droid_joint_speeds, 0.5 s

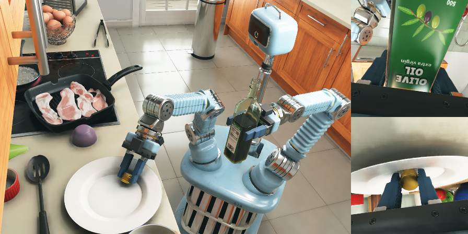R joints 128 -43 92 54 41 66 -18, 674 -209 938, 71 -1 -71, 1 100 0, 31. L joints 4 -18 36 106 -5 9 -3, 449 31 1080, 86 -50 0, 50 86 0, 66. Torso joints 232. Camera 1199 140 1670, -72 -30 -62, -45 89 10

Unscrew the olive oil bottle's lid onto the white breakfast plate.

[0.00, 0.00, 0.00, 0.00, 0.00, 0.00, 0.00, 0.43, 0.00, 0.00, 0.00, 0.00, 0.00, 0.00, 0.00, 0.40, 0.000]
